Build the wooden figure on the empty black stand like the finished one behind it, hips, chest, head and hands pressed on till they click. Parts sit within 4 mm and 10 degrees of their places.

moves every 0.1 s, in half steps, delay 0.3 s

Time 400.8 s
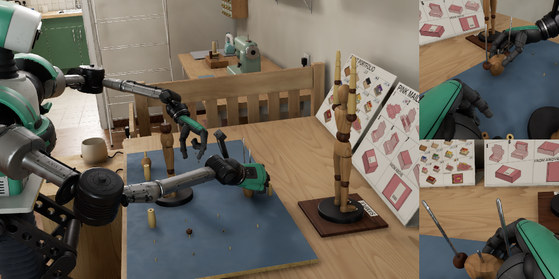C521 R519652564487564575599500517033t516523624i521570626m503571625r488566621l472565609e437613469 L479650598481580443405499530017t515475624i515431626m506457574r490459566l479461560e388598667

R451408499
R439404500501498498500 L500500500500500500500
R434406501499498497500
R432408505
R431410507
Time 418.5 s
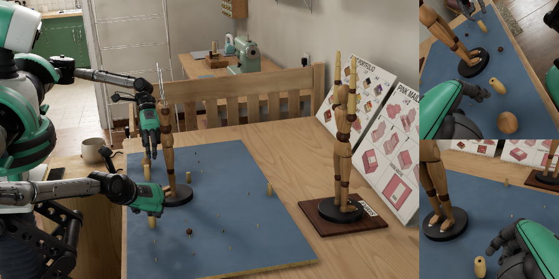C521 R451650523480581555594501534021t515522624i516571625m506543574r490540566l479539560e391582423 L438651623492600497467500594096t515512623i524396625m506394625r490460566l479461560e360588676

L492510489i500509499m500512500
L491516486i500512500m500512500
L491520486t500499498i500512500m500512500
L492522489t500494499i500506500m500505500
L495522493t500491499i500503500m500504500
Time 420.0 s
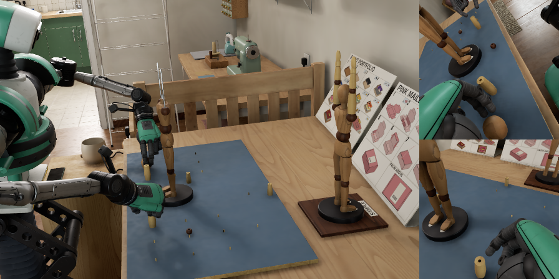C521 R451650523480581555594501534021t515522624i516571625m506543574r490540566l479539560e391582423 L436658619493600497467500594037t515479624i524428625m506427624r490460565l479461559e360590676

Lt500496500i500504500m500504500
Lt500495500i500506500m500504500
Lt500501500m500505500
Lt501493498i500503499m500503499
Lt502475492i498510496m500509496r500500498l500500498
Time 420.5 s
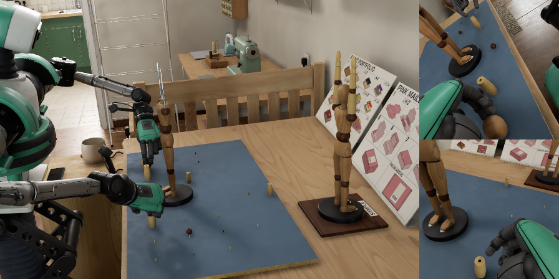C521 R451650523480581555594501534021t515522624i516571625m506543574r490540566l479539560e391582423 L436658619493600497467500594030t515477624i524432626m506431625r490460566l479461560e360590676

Lt505459483i497517493m499516492r500500497l501500497
Lt505457481i497521492m499519491
Li497522492m499520491r500500497l501499497
Lr500500497
Ll501500498
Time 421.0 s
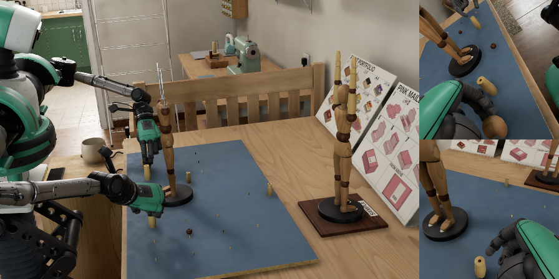C521 R451650523480581555594501534021t515522624i516571625m506543574r490540566l479539560e391582423 L436658619493600497467500594025t515474624i523434625m506433625r490460564l479461558e360590676

Lr500500497l500500498
hold
L500494500r500499497l500500498
L500484500
L500472500r500499498l500499498
L499460497
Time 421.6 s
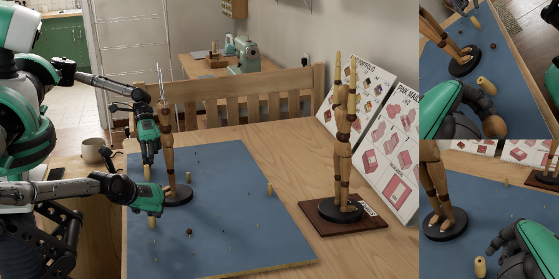C521 R451650523480581555594501534021t515522624i516571625m506543574r490540566l479539560e391582423 L436658619493600497467500594025t515473624i523434625m505433625r490460559l479460554e360589676

L498442490
L495422479500498500500r499499499l500499499
L494406469500494500500
L492398460499490502500
L493396453499486502500r500498499
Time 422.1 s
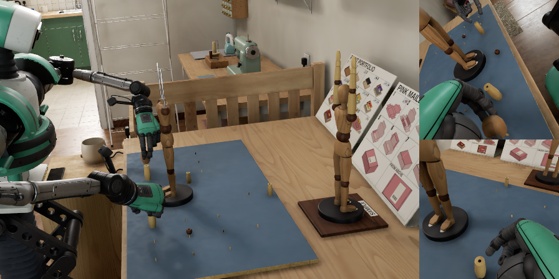C521 R451650523480581555594501534021t515522624i516571625m506543574r490540566l479539560e391582423 L436648618493600497467500594025t515473624i523434625m505433625r490459557l478459552e358587676

L495398450499482502500
L498398449500480500500e522484500
L501400446498478499500
L501400446498478499500
L504402446499476502500
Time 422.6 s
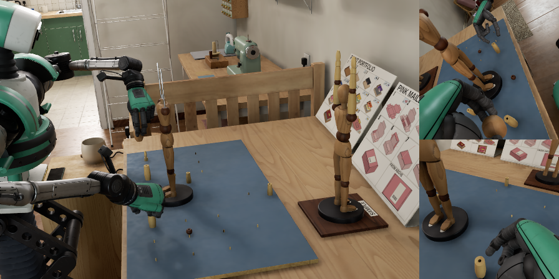C521 R451650523480581555594501534021t515522624i516571625m506543574r490540566l479539560e391582423 L434623608493600497456500590025t515473624i523434625m505433625r490457556l478458551e360583676

L508400446499476502500
L513400446500474500500
L516402445500474500500
L522404446500474500500e584456470
L527406444497474501500e581448462
